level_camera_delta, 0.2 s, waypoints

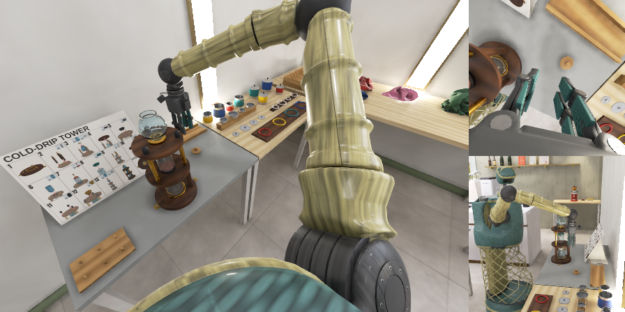R -222 449 670, 1 100 -1, 47 0 88, 39. Camera 671, 0 68 73, 100 0 0

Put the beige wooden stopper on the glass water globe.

R504546524500500501500
